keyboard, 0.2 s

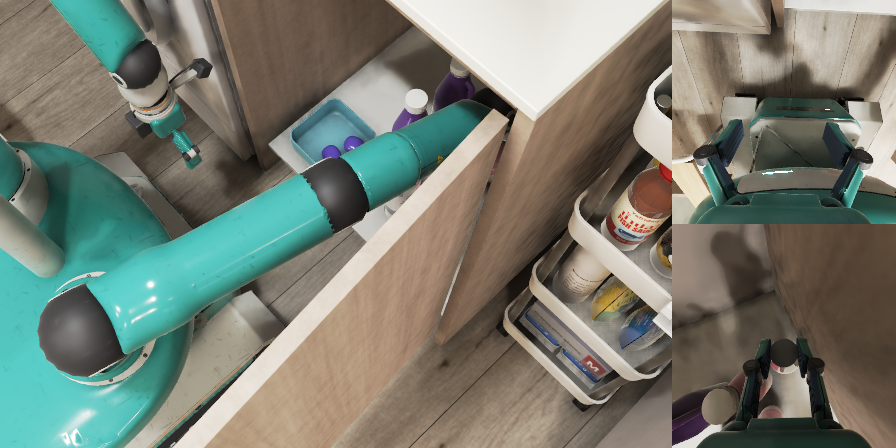R 330 1110 595, 62 74 24, 35 0 -94, 32. L -309 1095 587, 0 100 0, 68 0 -74, 96. Camera 1432, -3 93 37, 100 4 0

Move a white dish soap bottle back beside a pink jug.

R> f1 x17
